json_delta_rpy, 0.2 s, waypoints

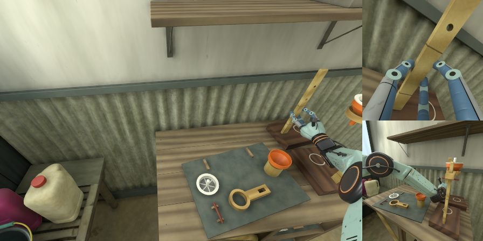R 825 -159 191, 93 36 2, 36 -93 -1, 39, tips 0 -27 155, 23 16 154, -22 16 154. Base. Head 16 43. Camera 52 233 738, 70 20 -68, 28 -96 0

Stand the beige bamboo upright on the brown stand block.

{"arm": {"position": {"x": 0.0, "y": 0.0, "z": -18.0}, "grip": 0.15, "thumb": {"thumb_x": 0.0, "thumb_y": 19.9, "thumb_z": -5.8}, "index": {"index_x": -7.3, "index_y": -12.3, "index_z": -3.5}, "middle": {"middle_x": 6.1, "middle_y": -12.5, "middle_z": -3.2}}, "base": {"forward": 0.0, "left": -0.2, "turn_left": 0.0}, "head": {"pan": 0.0, "tilt": 0.1}}
